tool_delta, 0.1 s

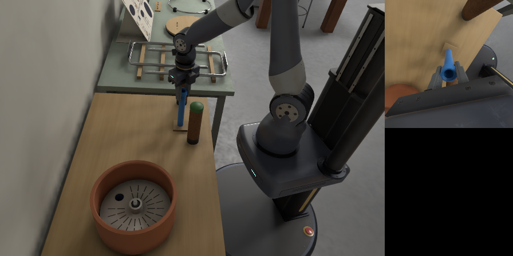R 19 671 852, 0 100 0, 73 0 68, 31. Base. Camera 839, 6 70 71, 100 -8 0

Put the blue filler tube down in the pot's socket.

R500499485500500500469 B500500500
